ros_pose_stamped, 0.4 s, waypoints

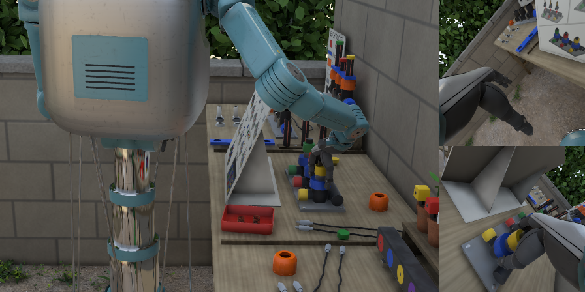R 97 -511 71, 0 0 -100, 89 46 0, 52, tips 15 12 124, 22 80 125, 4 79 125. L 282 -35 94, 0 0 -100, -100 0 0, 96, tips 15 12 123, 21 -106 124, 4 -106 125. Base. Camera -1495 -415 670, 94 11 -31, 13 -99 2
right_pose: {position: {x: 0.0973, y: -0.5106, z: 0.0713}, orientation: {x: -0.519, y: -0.855, z: 0.000, w: 0.002}}
right_gripper: {position: 0.0524}
right_thumb: {thumb_x: 0.0147, thumb_y: 0.0123, thumb_z: 0.1244}
right_index: {index_x: 0.0217, index_y: 0.0802, index_z: 0.1253}
right_middle: {middle_x: 0.0038, middle_y: 0.0791, middle_z: 0.1253}
left_pose: {position: {x: 0.2817, y: -0.0349, z: 0.0942}, orientation: {x: 0.707, y: -0.707, z: 0.000, w: 0.000}}
left_gripper: {position: 0.0960}
left_thumb: {thumb_x: 0.0151, thumb_y: 0.0119, thumb_z: 0.1231}
left_index: {index_x: 0.0212, index_y: -0.1056, index_z: 0.1243}
left_middle: {middle_x: 0.0041, middle_y: -0.1062, middle_z: 0.1253}
base: {forward: 0.0000, left: 0.0000, turn_left: 0.000}

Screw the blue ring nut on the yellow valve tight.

right_pose: {position: {x: 0.0970, y: -0.5100, z: 0.0712}, orientation: {x: -0.747, y: -0.665, z: 0.001, w: -0.002}}
right_gripper: {position: 0.0384}
right_thumb: {thumb_x: 0.0148, thumb_y: 0.0117, thumb_z: 0.1243}
right_index: {index_x: 0.0212, index_y: 0.0798, index_z: 0.1251}
right_middle: {middle_x: 0.0037, middle_y: 0.0786, middle_z: 0.1252}
left_pose: {position: {x: 0.2819, y: -0.0351, z: 0.0944}, orientation: {x: 0.707, y: -0.707, z: 0.000, w: 0.000}}
